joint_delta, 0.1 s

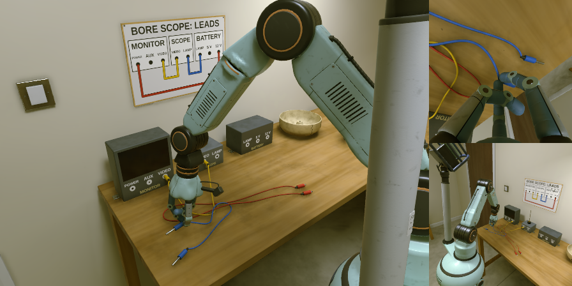R joints -27 31 107 9 32 -82, 409 260 57, -1 16 -99, -19 97 16, 13, tips 0 28 100, 10 1 144, -6 -1 142. Torso joints 271. Base. Camera -180 545 629, 74 -50 -45, -57 -82 -3

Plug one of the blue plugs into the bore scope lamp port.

R531490514503487563497t500500501i488499495m515498490
